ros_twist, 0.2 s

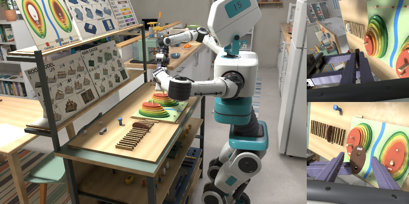R 481 -19 1058, 3 50 -87, 4 -87 -50, 72. L 448 6 1059, 21 -85 -48, 3 50 -87, 9. Base. Camera 8 1482 1574, 30 -88 -38, -95 -31 -4

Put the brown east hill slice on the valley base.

right_twist: {linear: {x: -0.001, y: 0.000, z: 0.002}, angular: {x: 0.00, y: 0.00, z: 0.00}}
right_gripper: {position: 0.032}
left_twist: {linear: {x: 0.000, y: 0.000, z: 0.000}, angular: {x: 0.00, y: 0.00, z: 0.00}}
left_gripper: {position: 0.000}
cmd_vel: {linear: {x: 0.000, y: 0.000}, angular: {z: 0.00}}
